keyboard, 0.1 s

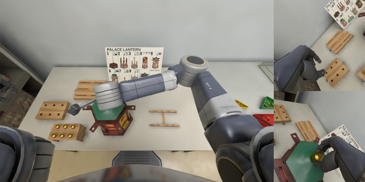R -148 461 238, -1 100 0, -50 0 87, 20, tips 13 30 124, 24 65 125, 6 64 125, -10 42 56, -22 42 51. L -559 415 242, -1 100 0, -26 0 -96, 11, tips 15 -28 125, 15 -66 126, 6 -43 74, -10 -40 66, -21 -39 60. Base. Head 0 57. Camera 749, 0 84 54, 100 0 0

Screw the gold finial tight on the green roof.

R> q1 x15 thumb -1 -5 1 index 0 2 1 middle 0 1 0 L> x1
